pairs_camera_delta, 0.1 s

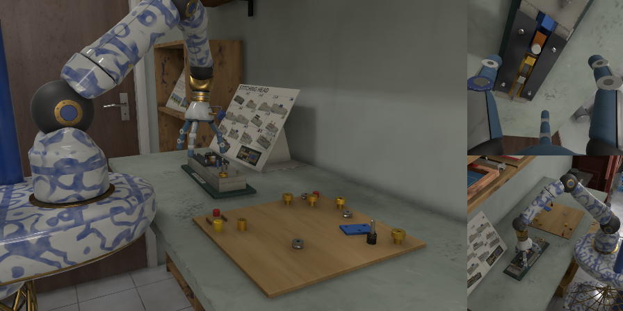R -112 -19 1169, -7 98 16, -93 0 -36, 142, tips 0 -82 147, 70 41 147, -70 41 147. Base. Camera 351, -1 -97 -24

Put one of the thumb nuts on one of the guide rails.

position x=+4 y=-11 z=-7 rotation rx=-0.1 ry=+0.5 rz=-0.1 grip=-18 thumb thumb_x=+0 thumb_y=+13 thumb_z=+0 index index_x=-10 index_y=-6 index_z=+0 middle middle_x=+10 middle_y=-6 middle_z=+0
